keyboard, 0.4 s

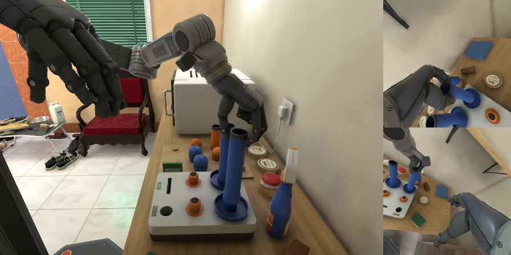R -146 76 248, 0 100 0, 97 0 -25, 96, tips 15 -12 123, 21 106 124, 4 106 125, -13 107 122, -28 104 102. L 104 214 402, 1 100 0, -92 0 40, 30, tips 15 -23 124, 24 -68 125, 6 -69 125, -10 -43 56, -22 -42 51. Base. Camera 488, 0 43 90, 100 0 0

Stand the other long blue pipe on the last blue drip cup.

L> f6 s1 i1 l1 x14
